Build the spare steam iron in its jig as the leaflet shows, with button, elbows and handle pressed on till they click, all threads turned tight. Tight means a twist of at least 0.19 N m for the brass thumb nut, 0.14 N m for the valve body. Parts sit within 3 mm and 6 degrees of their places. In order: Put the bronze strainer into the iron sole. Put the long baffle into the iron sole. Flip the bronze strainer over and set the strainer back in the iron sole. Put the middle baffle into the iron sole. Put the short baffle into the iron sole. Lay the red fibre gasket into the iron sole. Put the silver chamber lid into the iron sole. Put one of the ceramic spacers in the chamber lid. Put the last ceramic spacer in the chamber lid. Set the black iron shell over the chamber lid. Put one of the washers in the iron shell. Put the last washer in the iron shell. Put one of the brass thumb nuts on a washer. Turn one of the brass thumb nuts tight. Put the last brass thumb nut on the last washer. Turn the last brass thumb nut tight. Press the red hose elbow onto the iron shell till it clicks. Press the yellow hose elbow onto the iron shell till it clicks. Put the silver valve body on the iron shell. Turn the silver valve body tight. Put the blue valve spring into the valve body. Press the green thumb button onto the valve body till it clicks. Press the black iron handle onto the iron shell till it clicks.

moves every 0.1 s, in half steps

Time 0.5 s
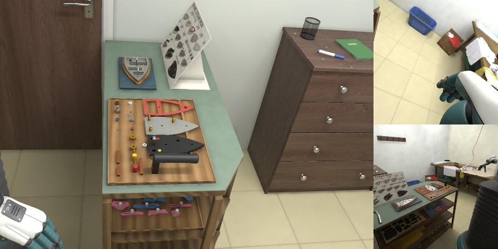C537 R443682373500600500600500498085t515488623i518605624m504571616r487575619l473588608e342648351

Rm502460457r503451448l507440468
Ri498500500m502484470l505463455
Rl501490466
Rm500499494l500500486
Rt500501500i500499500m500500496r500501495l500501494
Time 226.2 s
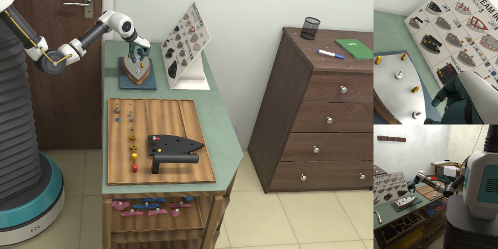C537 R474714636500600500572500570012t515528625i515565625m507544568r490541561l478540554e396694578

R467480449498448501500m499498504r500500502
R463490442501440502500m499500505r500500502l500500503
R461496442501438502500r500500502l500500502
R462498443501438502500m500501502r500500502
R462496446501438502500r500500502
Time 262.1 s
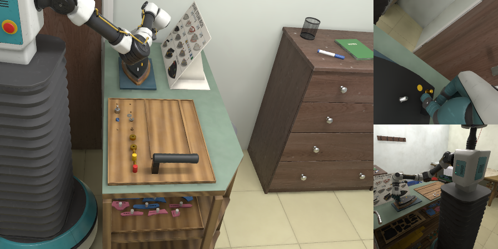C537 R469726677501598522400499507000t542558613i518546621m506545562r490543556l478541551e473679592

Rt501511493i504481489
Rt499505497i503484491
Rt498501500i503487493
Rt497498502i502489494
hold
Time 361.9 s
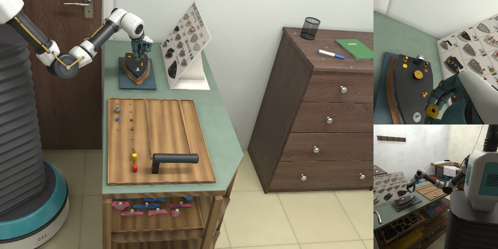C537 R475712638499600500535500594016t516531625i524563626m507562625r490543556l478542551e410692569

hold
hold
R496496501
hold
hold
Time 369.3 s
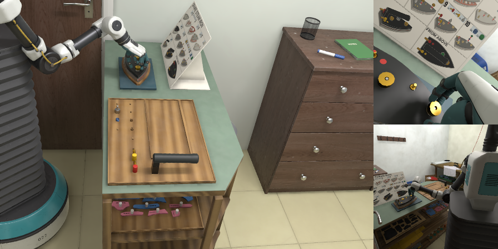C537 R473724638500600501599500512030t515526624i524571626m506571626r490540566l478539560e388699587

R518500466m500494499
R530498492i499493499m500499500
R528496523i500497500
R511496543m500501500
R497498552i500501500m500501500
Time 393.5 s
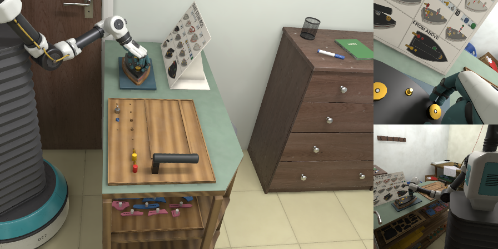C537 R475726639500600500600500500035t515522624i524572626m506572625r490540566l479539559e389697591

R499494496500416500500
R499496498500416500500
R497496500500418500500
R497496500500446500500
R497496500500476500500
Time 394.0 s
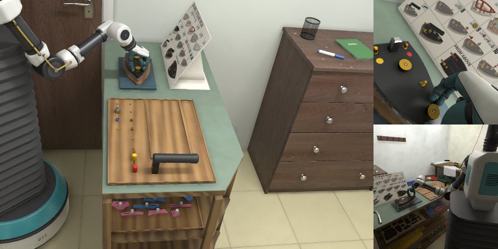C537 R475726638501600499579500561035t515522624i524572626m506572625r490540566l479539559e395699577

hold
hold
hold
Rt500505500i500494500m500495500
hold
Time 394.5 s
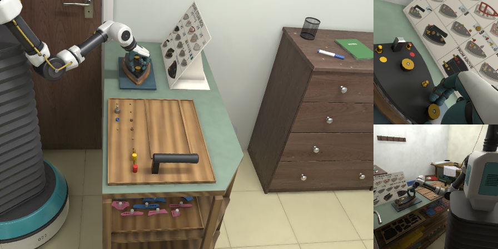C537 R475726639500600500578500563035t515522624i524572626m506572625r490540566l479539559e395699577

Ri500494500m500495500
Rt500504500i500494500m500495500
Rt500504500i500494500m500495500
Rt500504500i500499500m500495500
Rt500504500m500497500
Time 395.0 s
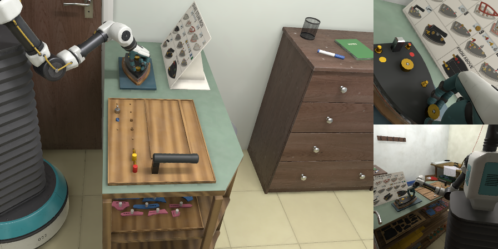C537 R475726639500600500578500563020t515529625i524564626m506563626r490540566l479539559e395699577

Rt501507498i499493498m500496498r500500499
Rt502515495i498488496m500493496r500500497l500500497
hold
Rt502516495i498489497m499492497r500500497
Rr500500497l501501498
Rr500500497l501501498
Rr500500497l501501498
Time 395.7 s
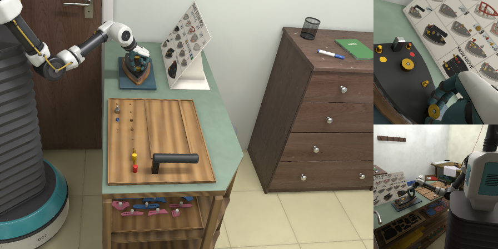C537 R475726639500600500578500563016t515531624i524562626m506562625r490540561l479540555e395699577

Rr500500497l500500498
R497496500500502500500
R497496500500518500500r500501498l500500498
R497496500500538500500
R497496500500552500500t503517494i498489496r499501498l500501498
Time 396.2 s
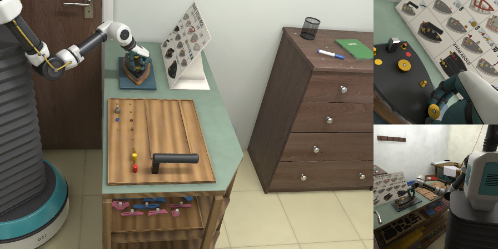C537 R475726639500600500585500553016t513531624i524562626m506562625r490541558l479541552e393699579

R497496500500556500500t504520493i498488496m500491496r499501499
R497496500500556500500t506522492i498487495m500490495
R497496500499556498500t508523492i498487495m500488495r500502499
R497496500499554498500t510523492
R497494500499554498500t512523492
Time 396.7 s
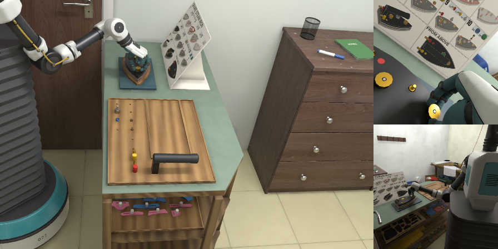C537 R475726639500600500600500509015t508532623i525559625m507564625r490543556l478542551e389698589

R497494500500542500500
R497496500500530500500t514523491m499486494
R497496500500522500500
R497496500500520500500
R497496500500518500500
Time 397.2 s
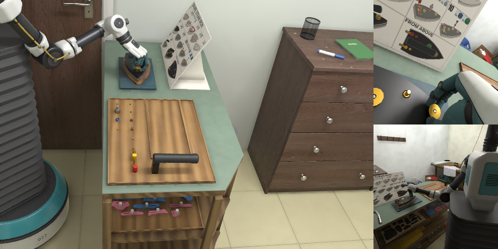C537 R475726639500600500598500482014t513532623i525559625m507564626r490543556l478542551e389696594

R497494500500518500500
R497496497500520500500
R497496497500520500500
R497496497500520500500
R497496497500520500500t512523492m498485493
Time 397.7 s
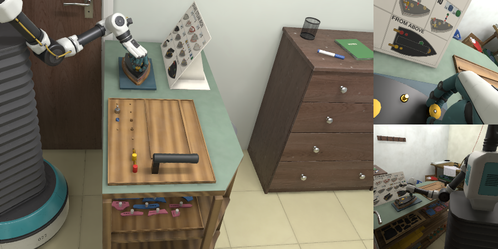C537 R475726639500600500595500468014t512532623i525558625m507564626r490543556l478542551e390694597

R497496500500500500500
hold
hold
hold
hold
R499496498500504500500
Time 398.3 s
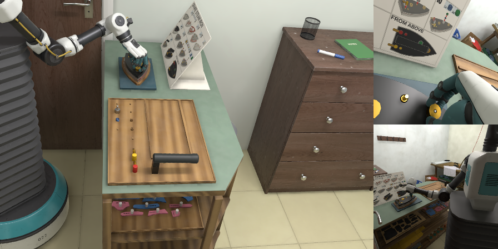C537 R475726639500600500595500468014t513532624i525559625m505564625r490543556l478542551e390694597

R499496498500514500500
R497496500500522500500
R497496500499520498500t512523491i496489496
hold
Rt501519492i497489496m500482492
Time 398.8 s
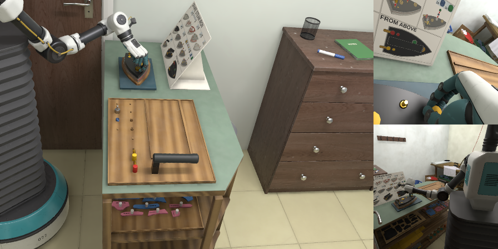C537 R476726640501600500591499458000t527544620i523555624m505562625r490543556l478542551e391692599

Rt492512495i498491497m501487495
hold
Ri498491497m501487495
Rt492512495i498490496m500486494
R492496497501510502500
R492496497501522502500
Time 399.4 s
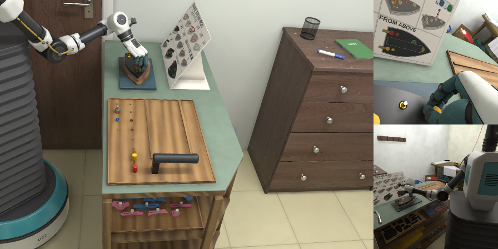C537 R476726640501600500590499456000t526544620i523555624m506562625r490543556l478542551e391692600

R492496497500520500500
hold
hold
R496496498500500500500
hold
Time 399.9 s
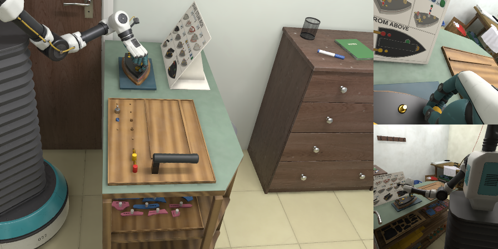C537 R476726640501600500586499448000t526543621i523554624m506562626r490543556l478542551e392690601

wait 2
Rt494514494m499485494
Rt493509496i499495497m500488495r500500501l500500501
Rt491495501i500506500m500498498r500497503
Rt490482503i501516501m501508499r500498508l501498504
Rt490480503i501517502m500510500r500498508l501498507
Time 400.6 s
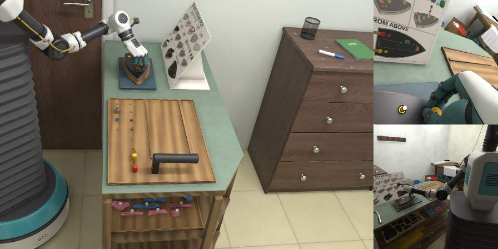C537 R476726640502600500585499448010t523537622i524560624m506564625r490541560l478541553e392690601

Rt489481502i500513501m501510500
Ri500505501m500504501
Rt499498500r500500501l500500502
Rm500499500r500500501
R498496501t502503500
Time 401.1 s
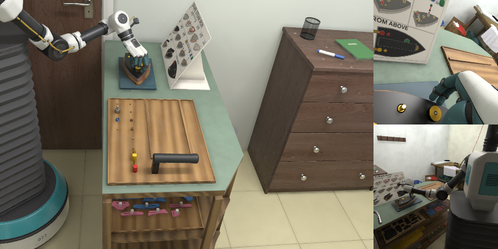C537 R476726639501600500585499448038t514520624i524572626m506573626r490540566l479539559e392690601

hold
hold
R490496495500466503500
R487498490498432504500
R488498489500412503500
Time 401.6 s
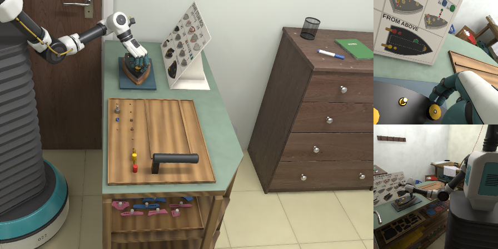C537 R475726639499600500595501467035t515522624i524572626m506572625r490540566l479539560e390694597

R493496495500412500500
R496496498502412499500
R497496500502412499500
R499496498500410500500
R499496498500410500500
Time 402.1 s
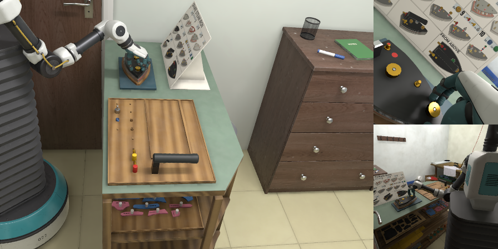C537 R474726638499600500591501542035t515522624i524572626m506572625r490540566l479539560e391699581

R499496498501412502500
R499496498503418500500
R499494498503444500500
R497496500
hold
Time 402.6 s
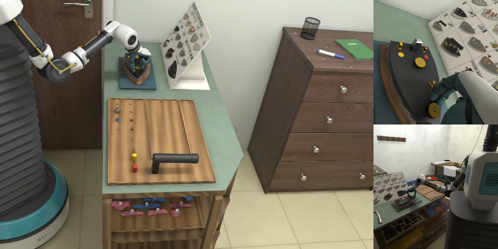C537 R474726638499600501555500583035t515522624i524572626m506572625r490540566l479539560e401697571

hold
hold
R501498502499500498500
R504498502499498498500
hold
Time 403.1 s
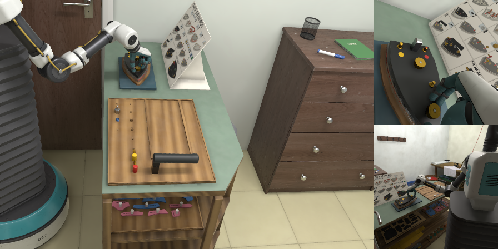C537 R475726638500600500555500583035t515522624i524572626m506572625r490540566l479539560e401697571

hold
hold
Rt500504500i500493499m500495500
hold
Rt500504500i500494500m500495500
Rt500503500i500496500m500495500
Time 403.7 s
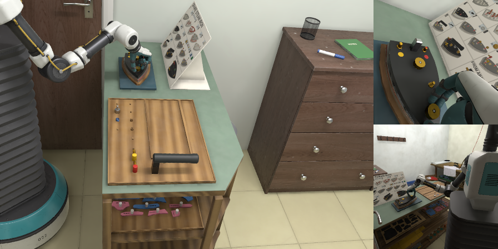C537 R475726638500600500555500584026t515526624i524566625m506567625r490540566l479539560e401697571

Rt500503500i500495500m500495500
Rt500504500i500495500m500495500
Rt500504500i499500500m500499500
Rt499500500i499498499m500499499
Rt500509498i499494498m500494498r500500499l500500499
Rt502518494i498489497m499490496r500500497l500500497
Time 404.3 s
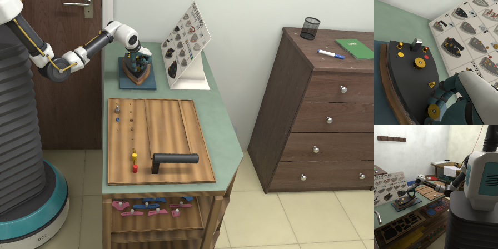C537 R475726638500600500555500584018t515530624i524562625m507563625r490540566l479539559e401697571

Rt503524491i498486495m499487494l501500497
Rr500500497
Rt502523491i498486495m500487494r500500497l501501498
Rl500500498
Rm499487495r500500497l500500498
Rt501523492i497487496l500500498
R497496500500512500500r500501497l500501498
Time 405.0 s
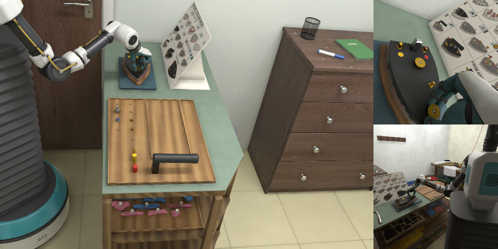C537 R475726638500600500555500584016t516531624i524561625m506562625r490540560l479540554e401697571

R497496500500532500500
R497496500500550500500r500501498l500501498
R497496500499556498500
R497496500497556500500
R497496500497556500500t507523492r499501499l500501499
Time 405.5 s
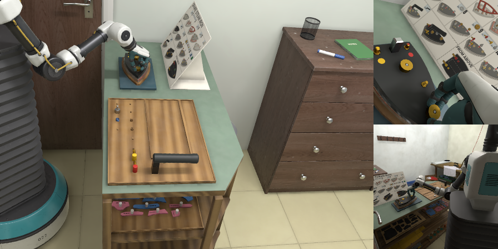C537 R475726639500600500582500557015t510532623i524559625m506562626r490541557l478541552e394699578

R499496498500556500500
R497496497499556498500t511523492m500486494r500501499
R499496496499556498500
R499496496497558500500t513523492i497491496m500485493r500501499
R499496496497550500500
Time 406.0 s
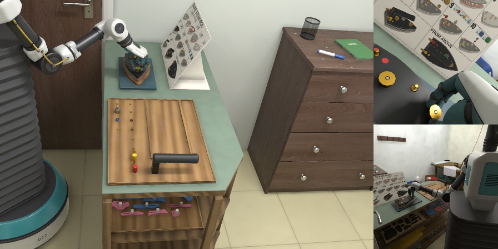C537 R475726639500600500599500514014t508532623i524558625m507564626r490542556l478542551e389698588

R499496498500490500500t515523491m499484492
R497496497
R496496495502480499500t517524491m498483492
hold
hold
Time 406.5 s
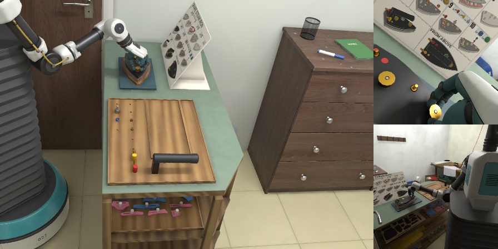C537 R475726639500600501598500518014t510532623i524559625m506563626r490543556l478542551e389699587

R497496500500500500500t515523491i497489496
R497496500
hold
Rt516524491m500484493
R497496500500500500500
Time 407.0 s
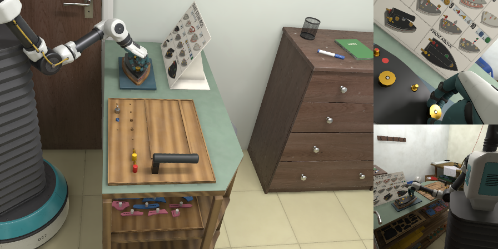C537 R475726639500600501598500519015t511532623i524559625m506563626r490543556l478542551e389699587

hold
hold
Rt502518493m499483492
Rt491510496i499490496m499486494
hold
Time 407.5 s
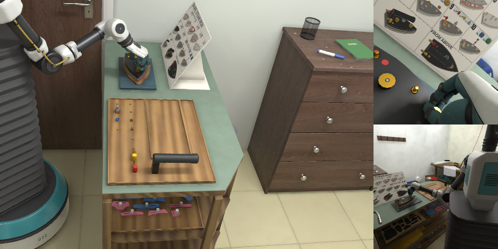C537 R475726640500600501598500519000t528547619i524555624m505561625r490543556l478542551e389698587

Rm500486495
Rt494506498i498491497m500487495r500501500
Rt492496501i499499499m500494497r500500503l500499501
Rt490482504i501511501m500505498r500499504l501499504
Rt489474505i500517501m501510499r500499506l501498508
Rt488474505i500516502m501510500r500499504l501498506
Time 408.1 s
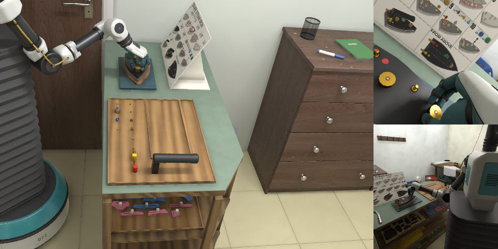C537 R474726639500600501598500518026t520528623i524568625m506568625r490542561l479540557e389699587

Rt490483502i499508501m501507501l500499504
Rt496496500m500502500r500500502
Rt499502500i500499499r500500502l500500501
Rt501504500m500499500r500500502
Rr500500502
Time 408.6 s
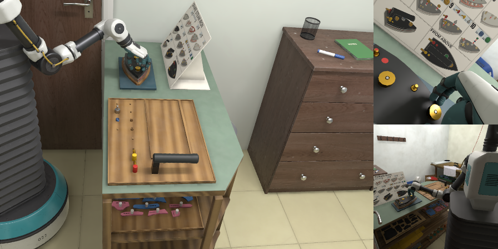C537 R475726639500600501598500519037t514521624i524572625m506572625r490541564l478539559e389699587

hold
Rr500499501
Rr500499501
hold
R497488500
R497476500500502500500
R500454500
R498436501497502500500
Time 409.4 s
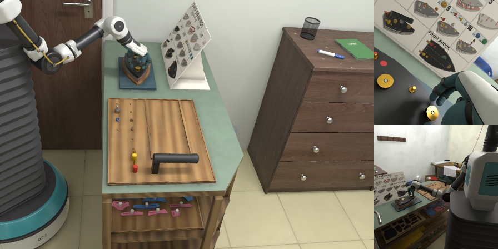C537 R475722639500600501598500518035t515522624i524572625m507572625r490540566l479539559e390698587

R498436501
R497450500
R497472500
hold
hold
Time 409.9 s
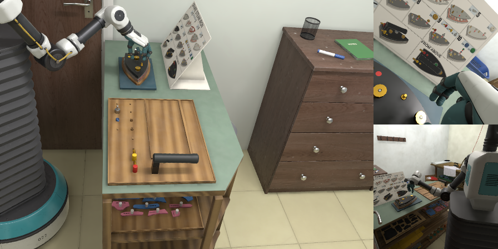C537 R475713639500600500598500517035t515522624i524572625m507572625r490540566l479539559e392696590

R497496500
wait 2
Rt500495501i499507502m499494497
Rt500484502i496519502m498479483
Rt500473500i495528500m499475467
Rt501473498i494525497m501481460
Rt501482497i495514496m501492472
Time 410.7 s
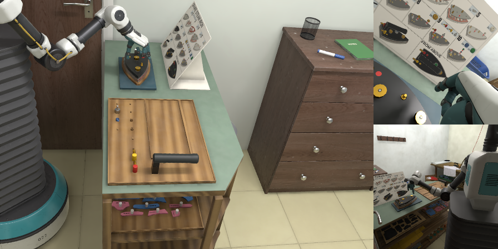C537 R475713639500600500598500517062t515496625i519601626m505545591r490540566l479539559e392696590

Rm501499485
Rm500500493
Rm500500496
R497496497500498500500t500507501i500492500
R502496490500490500500t500511501i500489500
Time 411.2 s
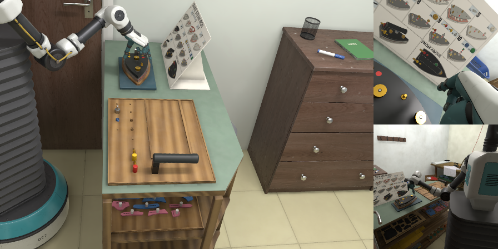C537 R475713639500600500598500518067t515490624i515600626m506543575r490540566l479539559e392696590

R509496477500480500500t500515501i500489500
R517496459500466500500t499512500i499489500
R524498445500454500500t499512500i499488500
R527496440500446500500t500512500i500489500
R527496440502446499500t500511500i500489500
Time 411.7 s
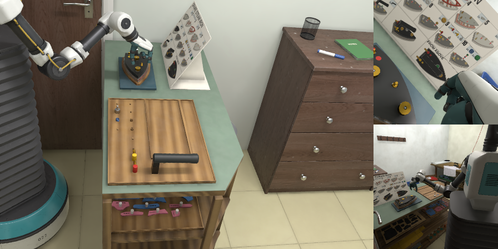C537 R480713629500600499588501547036t515511625i515579626m506543574r490540566l479539559e401697573

R526494438502444499500t500510500i500488500
R526496438501444502500t500509500i500494500
R526496438501444502500t500509500i500495500
R527496440501446502500t501503499i501493499
R527496440501446502500t500500499i500498500
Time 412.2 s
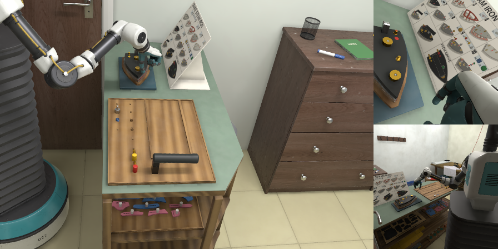C537 R487713614500600499557501582016t515524624i515568626m506543574r490540566l479539559e415686544

R527496440501446502500t500505499i500494499
R526496441500446500500t500499500i499501500
R524496445502450499500t500503500i500495499
R517494459503462500500t500500501i500503501
R509496474501476502500i500502500
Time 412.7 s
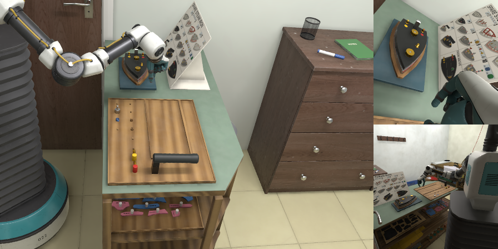C537 R494713600500600500518500598013t515526624i515564625m506543574r490540566l479539559e424672534

R502496490500488500500
hold
hold
R497496500
B500499495
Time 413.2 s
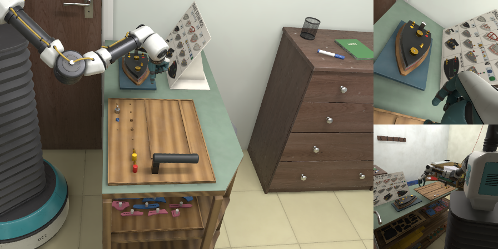C537 R495712598500600500512500599014t515526625i515567625m506543574r490540566l479539559e425671534

B501497485
B503494471
B504490458
B505488446
B505486437
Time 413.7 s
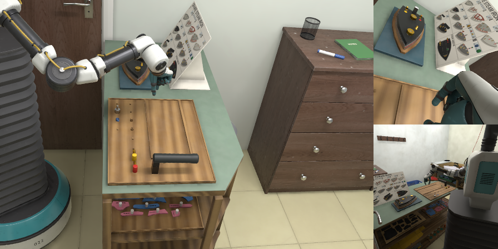C537 R499713573500600500526500597014t515526625i515567625m506543574r490540566l479539559e422671522

B506484429
B506483424
B507482422
B506483423
B506484427
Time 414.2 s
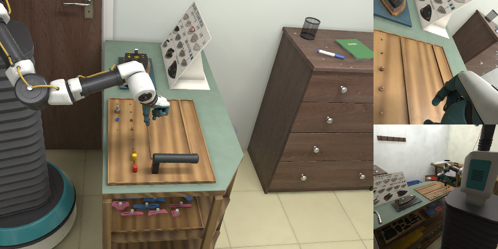C537 R496713522500600500551500586014t515526625i515567625m506543574r490540566l479539559e409671495

B505485432
B505487441
B504489453
B503492465
B502495479
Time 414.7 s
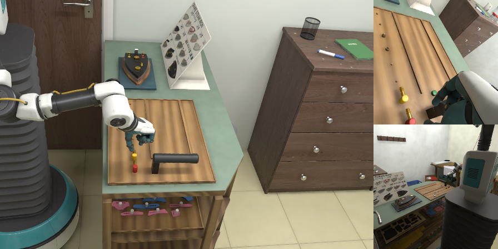C537 R487713491500600500566500575014t515526625i515567625m506543574r490540566l479539559e395671477

hold
R498496504
hold
hold
hold
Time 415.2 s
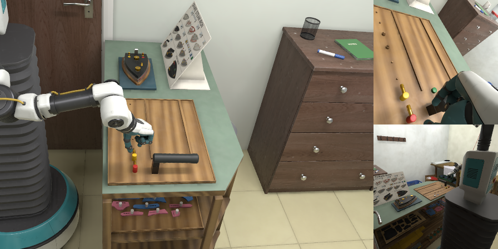C537 R487713490500600500566500575014t515526625i515567625m506543574r490540566l479539559e394672476

R501518502500492500500
R504540505500486500500
R505572506500484500500
R505590506500488500500
R501586504500492500500
